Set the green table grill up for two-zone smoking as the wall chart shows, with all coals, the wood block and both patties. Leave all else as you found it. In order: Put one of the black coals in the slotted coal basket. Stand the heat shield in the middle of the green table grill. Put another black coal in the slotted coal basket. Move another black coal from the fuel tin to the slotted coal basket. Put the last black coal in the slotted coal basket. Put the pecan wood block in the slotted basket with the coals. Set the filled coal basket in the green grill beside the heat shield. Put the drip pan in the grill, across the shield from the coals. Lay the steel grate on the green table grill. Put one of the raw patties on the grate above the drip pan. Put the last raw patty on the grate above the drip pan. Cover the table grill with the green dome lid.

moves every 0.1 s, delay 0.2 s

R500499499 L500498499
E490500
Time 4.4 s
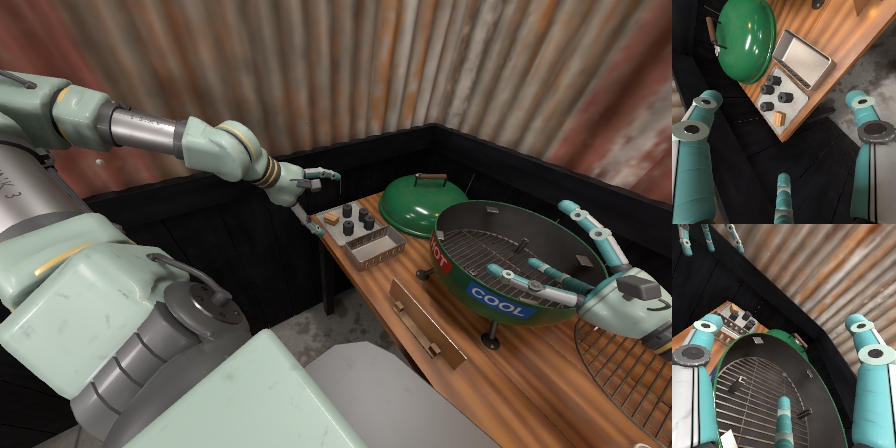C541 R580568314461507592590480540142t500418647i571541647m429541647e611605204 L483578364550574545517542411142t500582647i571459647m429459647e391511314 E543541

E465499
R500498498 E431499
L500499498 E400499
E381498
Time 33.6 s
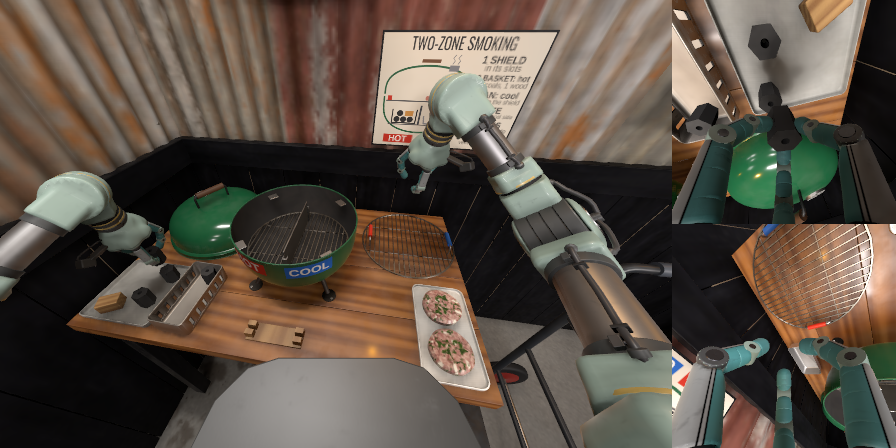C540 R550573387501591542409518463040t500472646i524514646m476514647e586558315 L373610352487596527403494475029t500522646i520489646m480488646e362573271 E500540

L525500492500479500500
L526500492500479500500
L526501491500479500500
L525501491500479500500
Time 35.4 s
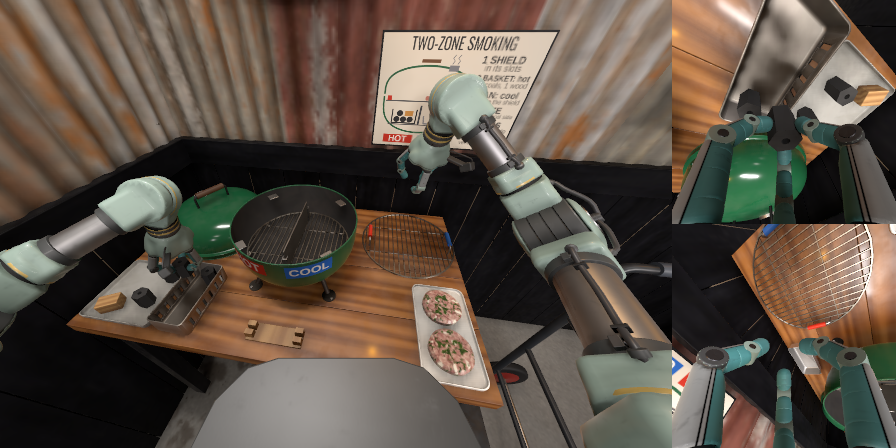C540 R550573387501591542409518463040t500472646i524514646m476514647e586558315 L394613345474596514438494421030t500522646i520489646m479488646e367570282 E500540

L501521498
L501521499
L501521499
L501519499
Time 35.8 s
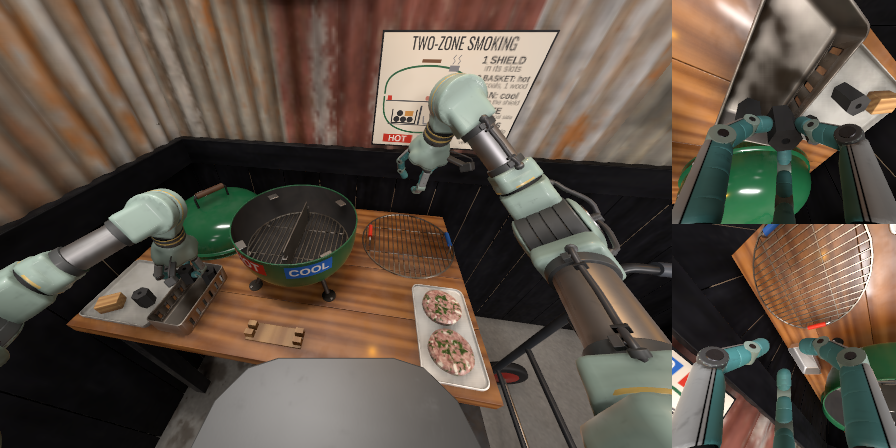C540 R550573387501591542409518463040t500472646i524514646m476514647e586558315 L394621344474596514438494422030t500522646i520489646m479488646e368575280 E500540

L501517499t500495498i493504497m506504498
L501510499t500498499i498502499m502501499
L501504499t500501500i501500500m499500500
Lt500502500i502499500m498499500
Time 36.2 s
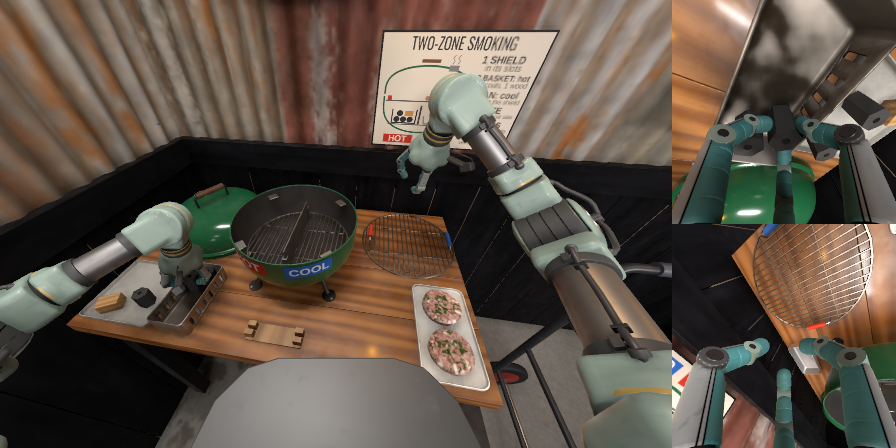C540 R550573387501591542409518463040t500472646i524514646m476514647e586558315 L395628344474596514438494422031t500523646i520489646m479488646e369579279 E500540

Lt500503500i502498500m497499500
Lt500503500i502498500m497499500
Lm498499500
hold
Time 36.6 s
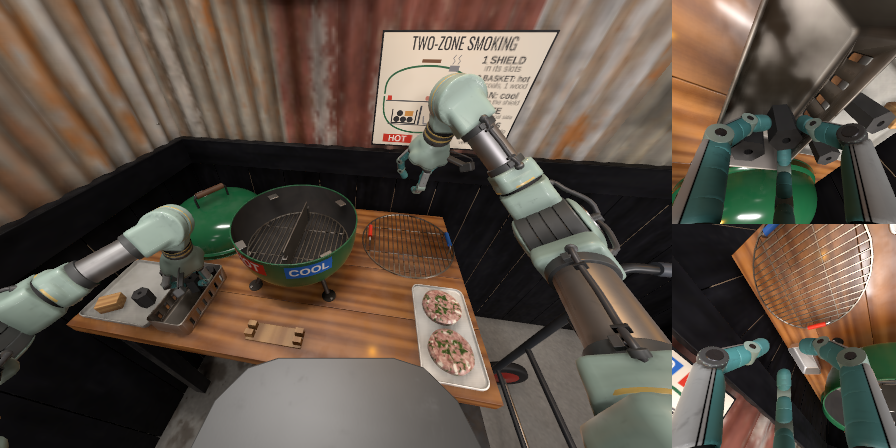C540 R550573387501591542409518463040t500472646i524514646m476514647e586558315 L395629344474596514438494422037t500527646i523487646m476487646e369579279 E500540

L500497499
L500488499i501500500
L499478499499501499500t500503500i504498500m496498500
L496469501497506497500t500504500m497498500
L490466503495511496500t500504500
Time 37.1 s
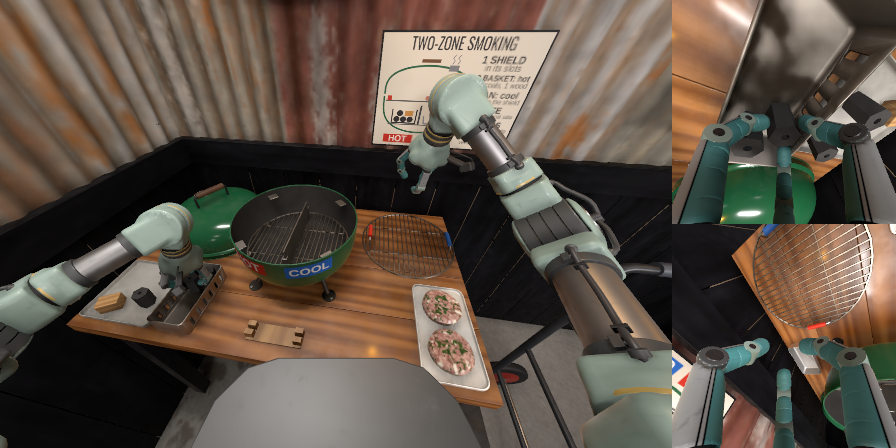C540 R550573387501591542409518463040t500472646i524514646m476514647e586558315 L394625344474596514437494422040t500528646i524486647m475486646e368577280 E500540

L481473506493514494500
L475483508493515494500e500498501
L472492510493515493500
L472496510494516493500
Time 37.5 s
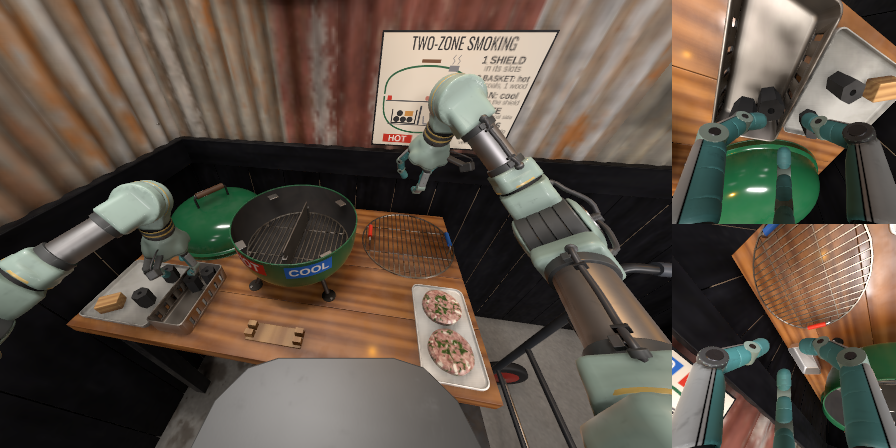C540 R550573387500591542409518463040t500472646i524514646m476514647e586558315 L388616347483598509425493434046t500531646i527484647m473484646e366572280 E500540

L471497510494516493500
L472498509495516494500
L476497507495516493500
L483498505496515493500
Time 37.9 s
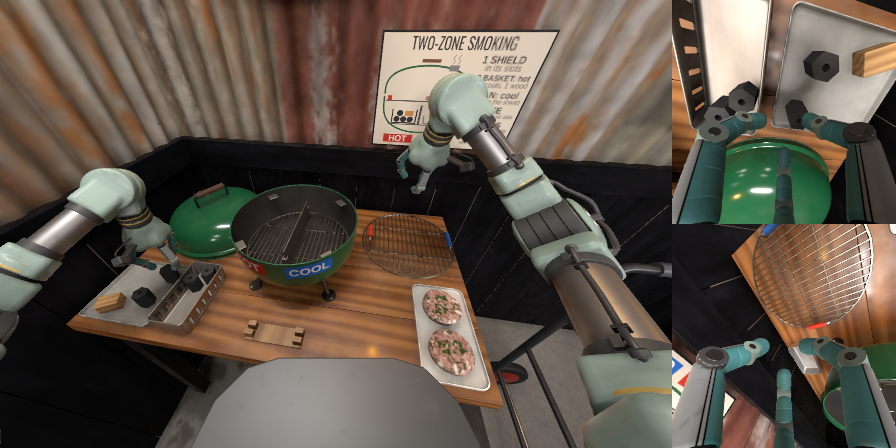C540 R550573387501591542409518463040t500472646i524514646m476514647e586558315 L377615351494600503413496451046t500531646i527484647m473484646e368573281 E500540

L490498503497510496500
hold
hold
hold
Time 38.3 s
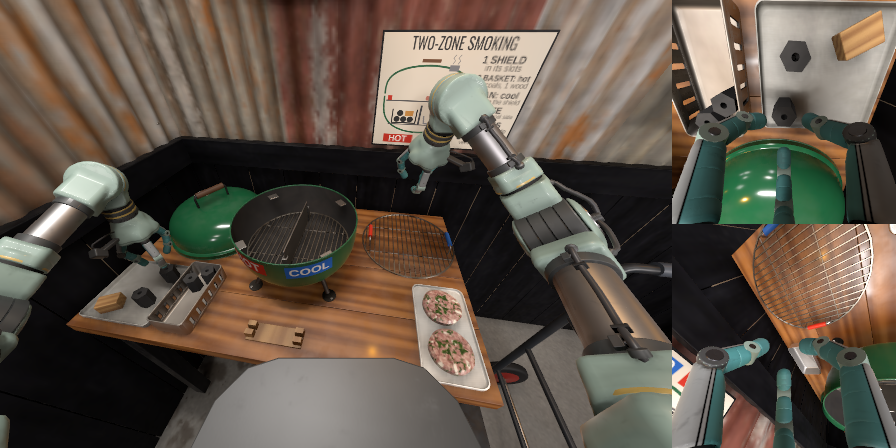C540 R550573386501591542409518463040t500472646i524514646m476514647e586558315 L373615352500600499407500464046t500531646i527484647m473484646e370572284 E500540

hold
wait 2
L501507499501501500500
L500515500
L501522500
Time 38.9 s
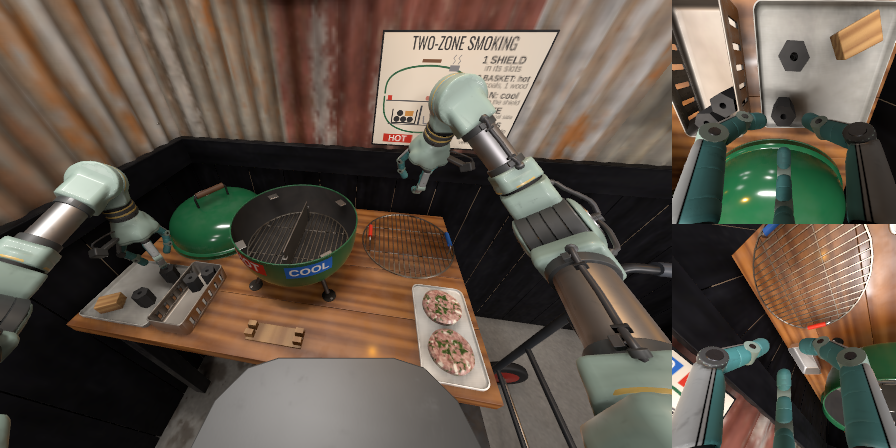C540 R550573386501591542409518463040t500472646i524514646m476514647e586558315 L373615352500600499407500464046t500531646i527484647m473484646e369573283 E500540

L501522500500501500500t500496500i497502500m503502500
L501520499i496502500m504502500
L501515499t500496500i496502500
L501509499t500496500i496503500m504502500
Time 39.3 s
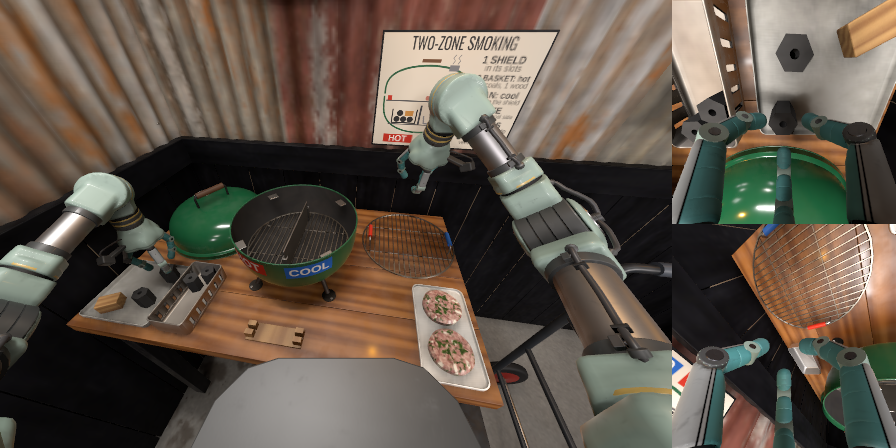C540 R550573386501591542409518463040t500472646i524514646m476514647e586558315 L373623353500600500406500465043t500529646i526485647m474485646e371578283 E500540

Lt500496500i496503500m504502500
Lt500496500i496503500
Lt500496500i495502500m504502500
Lt500501500i499500500m501501500
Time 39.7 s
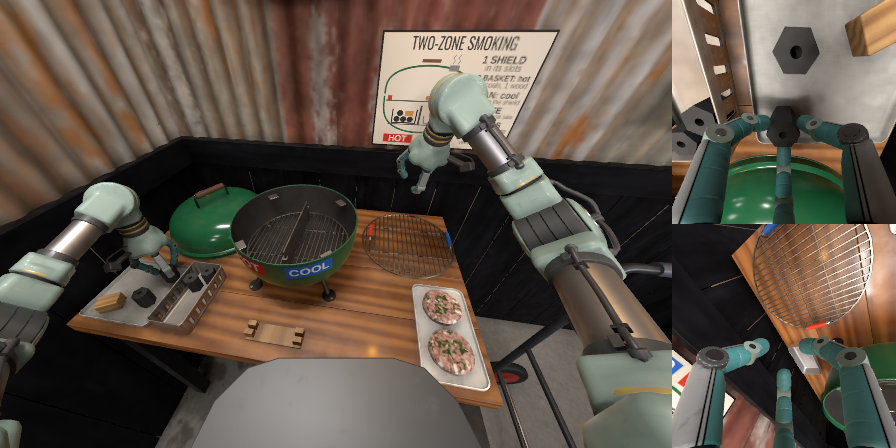C540 R550573386501591542409518463040t500472646i524514646m476514647e586558315 L372627353500600500406500465033t500524646i521488647m479487646e371579283 E500540

Lt500497498i495503497m505503498
Lt500492497i490506495m510506496
L501496499t500489496i486508493m514507494
L501487499m513507494
